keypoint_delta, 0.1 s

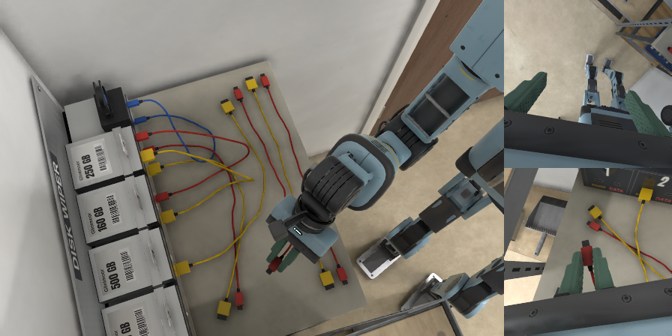R 47 892 159, -39 82 -42, -74 0 67, 15. L 472 646 -75, 0 100 0, -66 0 75, 110. Camera 1030, 0 93 36, 100 0 0

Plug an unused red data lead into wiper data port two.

R494500493460500536490500523 L500500500
